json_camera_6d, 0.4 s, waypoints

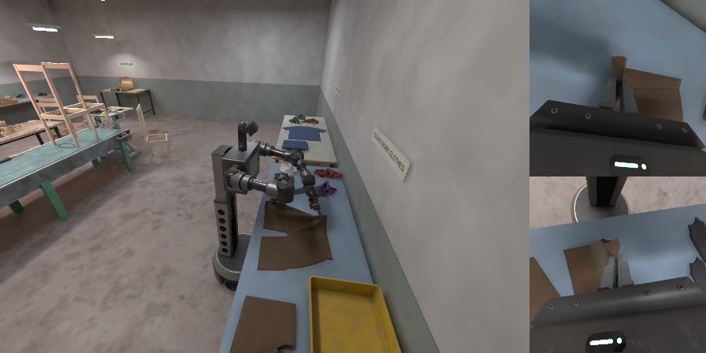R 46 192 1681, -27 62 74, 12 -74 67, 4. L 414 288 1631, 43 88 20, -13 28 -95, 9. Base. Camera 1180, 2 -86 -50
{"right": {"position": [0.046, 0.192, 1.681], "rotation": [-0.956, -0.266, -0.121, 0.121, -0.736, 0.666], "gripper": 0.004}, "left": {"position": [0.414, 0.288, 1.631], "rotation": [0.894, -0.383, -0.235, -0.132, 0.276, -0.952], "gripper": 0.009}, "base": [0.000, 0.000, 0.000]}

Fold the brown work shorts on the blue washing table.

{"right": {"position": [0.044, 0.197, 1.631], "rotation": [-0.946, -0.289, -0.150, 0.142, -0.781, 0.608], "gripper": 0.001}, "left": {"position": [0.412, 0.288, 1.600], "rotation": [0.885, -0.408, -0.226, -0.148, 0.214, -0.966], "gripper": 0.008}, "base": [0.000, 0.000, 0.000]}
